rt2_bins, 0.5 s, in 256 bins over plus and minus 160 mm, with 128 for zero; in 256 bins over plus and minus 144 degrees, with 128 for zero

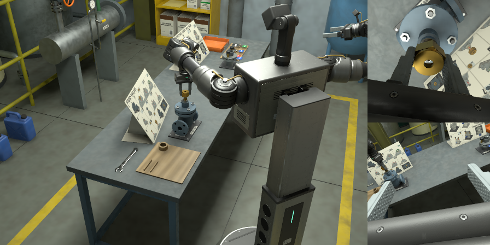R 334 -520 1394, 82 49 -29, 50 -87 -4, 110. L 635 162 1050, 0 0 -100, 20 98 0, 40. Base. Camera -1101 979 2118, 76 -35 -55, -42 -91 0

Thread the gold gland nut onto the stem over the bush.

0 128 128 128 128 128 128 0 128 128 107 128 128 128 185 128 128 128
